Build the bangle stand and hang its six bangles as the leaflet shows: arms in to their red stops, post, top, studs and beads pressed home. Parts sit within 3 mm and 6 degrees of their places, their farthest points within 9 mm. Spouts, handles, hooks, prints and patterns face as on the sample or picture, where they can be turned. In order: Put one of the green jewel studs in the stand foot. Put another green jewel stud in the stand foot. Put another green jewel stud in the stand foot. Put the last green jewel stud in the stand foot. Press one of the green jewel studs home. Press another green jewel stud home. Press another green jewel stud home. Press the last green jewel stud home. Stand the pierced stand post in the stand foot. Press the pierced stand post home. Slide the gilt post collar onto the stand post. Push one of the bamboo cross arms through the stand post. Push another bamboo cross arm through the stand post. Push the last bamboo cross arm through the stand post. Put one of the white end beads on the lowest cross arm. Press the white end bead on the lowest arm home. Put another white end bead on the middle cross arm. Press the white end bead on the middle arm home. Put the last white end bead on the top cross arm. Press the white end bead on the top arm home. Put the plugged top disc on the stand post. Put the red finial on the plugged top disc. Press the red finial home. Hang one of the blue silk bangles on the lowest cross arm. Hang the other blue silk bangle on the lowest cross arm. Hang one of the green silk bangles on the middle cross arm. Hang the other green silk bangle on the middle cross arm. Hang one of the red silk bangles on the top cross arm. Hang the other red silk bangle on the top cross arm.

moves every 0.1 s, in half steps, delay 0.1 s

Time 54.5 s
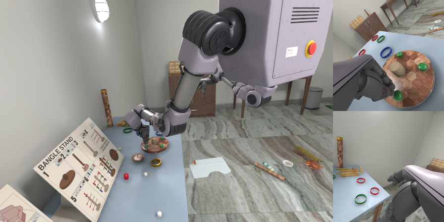C521 R546595567452588500452474584096t515488623i526605624m505606625r484606622l460602603e609580474 L457646491500600500473500404000t513460625i520453625m505451624r489459563l473462557e500580409

L503520486t502497499i500497501m500500501r500500501
L506524489r500501501l500500501
L508530483t502494498i500498500m500499500r500501502
L512538477t503489497i500501499m500501499r500501500
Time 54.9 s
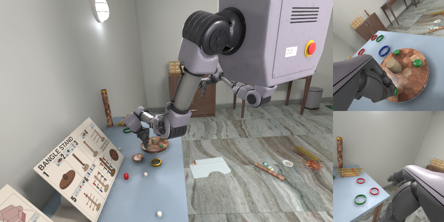C521 R546595568452588500452474584096t515488623i526605624m505606625r484606622l460602603e609579474 L457647490499600501473501404000t513461625i520453624m505452624r489460564l473462558e500580408

L515546474t503484494i500503498m500503498r500499498l500500499
L516550471t504480493i500505498m500505498r500500497l500500498
L517552469t504476491i499508497m500510497r500500497
Lt504482494i500506498m500507498r500500497l500500498
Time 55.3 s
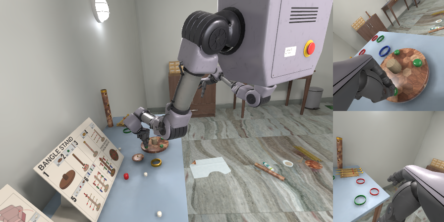C521 R546595568452588500452474584096t515488623i526605624m505606625r484606622l460602603e609579474 L457648490498600503473503404000t513461625i520454624m505453623r489460561l473462556e501581406

L515552470t503488497i500503499m500504500l500500498
L512544473t503489497i500502499m500503500r500499499l500499499
L510536478
L510534478t502496499i500496501m500496501r500500503l500500502
